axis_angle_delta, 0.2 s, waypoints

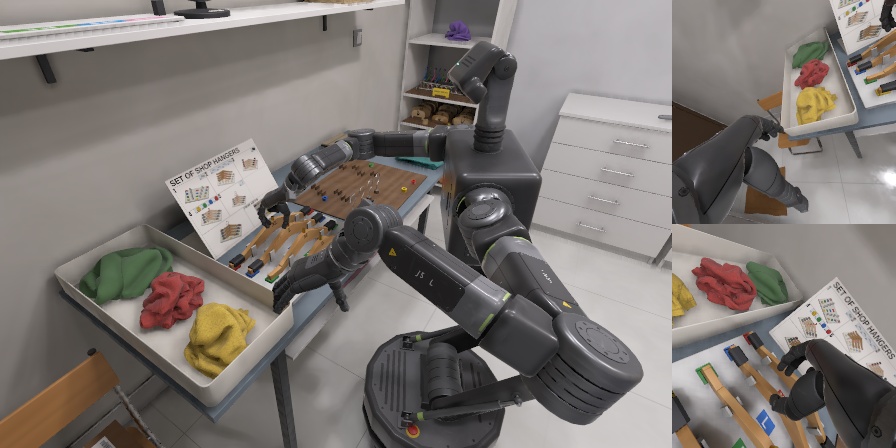R 575 -44 159, 2 -5 -100, 100 -2 2, 36, tips 15 21 124, 24 72 125, 6 72 125, -10 40 66, -21 39 59. L 356 382 293, 0 0 -100, -100 0 0, 96, tips 15 12 123, 21 -106 124, 4 -106 125, -13 -107 122, -28 -104 102. Base. Camera 233 851 806, 14 -81 -57, -99 -17 0

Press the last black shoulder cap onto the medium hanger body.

right position: -3.6 -4.1 -1.1; rotation: -0.19 0.09 0.98 5.1; gripper: 3.7; thumb: 0.0 -0.1 0.0; middle: 0.0 -0.1 0.0; ring: 0.0 0.0 0.0; little: 0.0 0.1 -0.1
left position: -0.1 0.0 0.0; rotation: 0.87 -0.49 0.04 0.3
base: 0.0 0.0 0.0
